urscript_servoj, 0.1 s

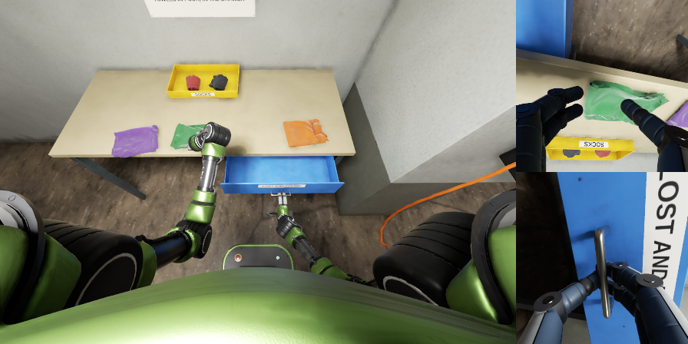R joints -31 -19 78 -32 -32 54, 441 -123 697, 96 1 -27, 27 0 96, 0, tips 0 -4 144, 12 2 146, -12 2 146. L joints -11 9 103 -51 -101 -76, 580 244 932, 41 15 -90, -19 98 8, 43, tips 0 31 145, 12 -30 146, -12 -29 147. Torso joints 659. Base. Head 0 63. Camera 98 -1 1644, 45 0 -89, 0 -100 0
servoj([-0.5352, -0.3288, 1.3591, -0.5654, -0.5636, 0.9397]) # right
rq_move(255) # right
set_thumb([0.000, -0.004, 0.144]) # right
set_index([0.012, 0.002, 0.146]) # right
set_middle([-0.012, 0.002, 0.146]) # right
servoj([-0.1870, 0.1505, 1.8044, -0.8951, -1.7610, -1.3182]) # left
rq_move(168) # left
set_thumb([0.000, 0.031, 0.145]) # left
set_index([0.012, -0.030, 0.146]) # left
set_middle([-0.012, -0.029, 0.147]) # left
set_torso([0.659])
set_base([0.000, 0.000, 0.0000])
set_head([0.0002, 1.0997])

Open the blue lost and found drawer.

servoj([-0.6094, -0.3793, 1.3905, -0.6231, -0.5853, 1.0529]) # right
set_thumb([0.000, 0.012, 0.135]) # right
set_index([0.012, -0.016, 0.136]) # right
set_middle([-0.012, -0.016, 0.136]) # right
servoj([-0.1870, 0.1488, 1.8075, -0.8952, -1.7613, -1.3187]) # left
rq_move(167) # left
set_middle([-0.012, -0.030, 0.147]) # left
set_head([0.0013, 1.0991])
